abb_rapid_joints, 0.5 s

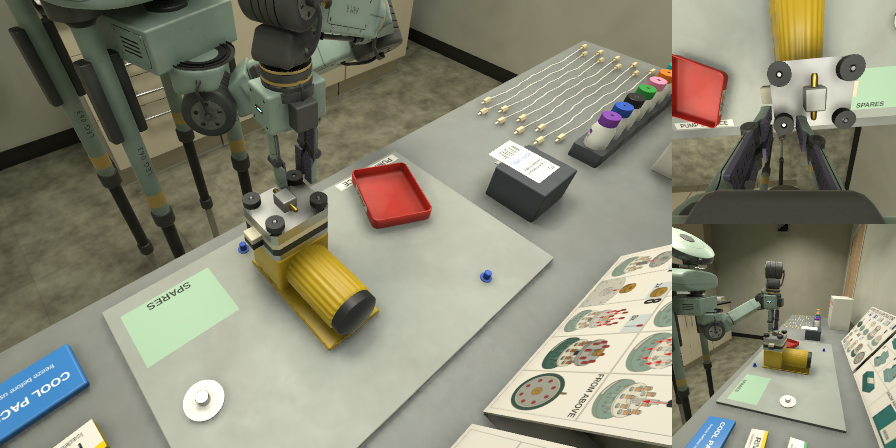R joints -41 112 55 109 55 112 117, 562 -128 182, 0 0 -100, -33 -95 0, 30. Torso joints 599. Base. Camera 879 -473 574, -38 56 -74, 81 58 2
MoveAbsJ [-40.9,112.2,55.0,109.1,54.9,112.2,116.6], vmax, fine, tool0;
g_MoveTo 30.4;
Set_torso [599.5];
Set_base [0.0,0.0,0.0];

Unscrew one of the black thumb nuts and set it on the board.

MoveAbsJ [-42.4,114.2,56.0,109.2,53.6,110.2,138.4], vmax, fine, tool0;
g_MoveTo 18.4;
Set_base [-0.1,0.1,0.0];
